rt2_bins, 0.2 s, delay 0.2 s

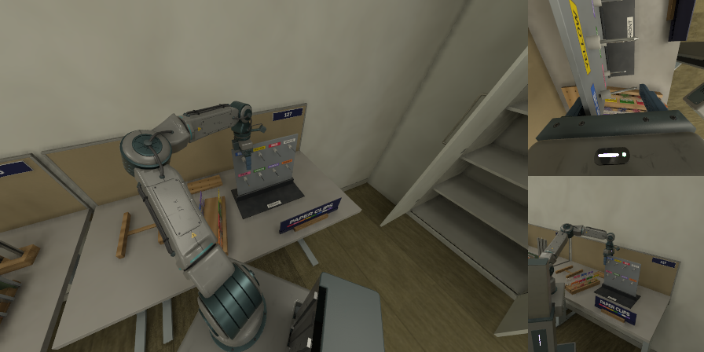R 256 -488 294, -2 3 -100, -70 71 3, 84. Base. Head -69 43. Camera -47 72 787, 26 -69 -68, -94 -35 0

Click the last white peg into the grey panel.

0 132 124 128 128 128 128 60 128 128 128 128 128
